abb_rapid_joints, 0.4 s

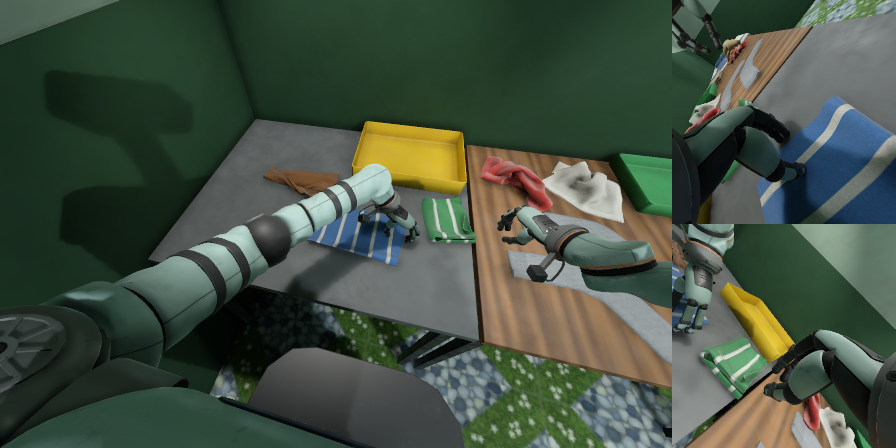R joints 63 83 -84 119 9 -31 100, 510 -258 923, 35 14 -93, 86 35 37, 11, tips 13 17 104, 17 42 103, 3 39 99. L joints 60 7 -40 46 94 -79 -41, 525 -46 793, 0 3 -100, 6 100 3, 42, tips 13 -12 104, 18 -67 105, 3 -67 105. Torso joints 266. Base. Head 14 49. Camera 120 18 1383, 56 16 -81, 25 -97 -3
T_ROB_R: MoveAbsJ [63.2,83.0,-84.1,118.5,8.5,-31.2,100.2], vmax, fine, tool0;
T_ROB_R: g_MoveTo 11.0;
T_ROB_R: Set_thumb [12.5,16.7,104.3];
T_ROB_R: Set_index [17.3,41.9,102.9];
T_ROB_R: Set_middle [3.4,38.8,99.3];
T_ROB_L: MoveAbsJ [59.6,6.7,-40.1,46.5,93.7,-79.0,-41.0], vmax, fine, tool0;
T_ROB_L: g_MoveTo 42.4;
T_ROB_L: Set_thumb [12.8,-11.9,104.3];
T_ROB_L: Set_index [17.7,-66.8,105.5];
T_ROB_L: Set_middle [3.4,-67.0,105.0];
Set_torso [265.6];
Set_base [0.0,0.0,0.0];
Set_head [14.3,48.6];

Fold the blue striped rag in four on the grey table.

T_ROB_R: MoveAbsJ [63.3,83.0,-84.2,118.5,8.7,-31.2,100.1], vmax, fine, tool0;
T_ROB_R: g_MoveTo 11.4;
T_ROB_R: Set_thumb [12.6,16.6,104.3];
T_ROB_R: Set_index [17.7,41.7,102.7];
T_ROB_R: Set_middle [3.4,38.6,99.2];
T_ROB_L: MoveAbsJ [59.4,7.1,-40.1,46.6,93.7,-79.2,-41.2], vmax, fine, tool0;
T_ROB_L: g_MoveTo 27.2;
T_ROB_L: Set_thumb [12.9,-20.0,104.4];
T_ROB_L: Set_index [17.8,-59.3,105.6];
T_ROB_L: Set_middle [3.5,-58.7,105.0];
Set_base [0.1,0.0,0.0];
Set_head [14.2,48.6];
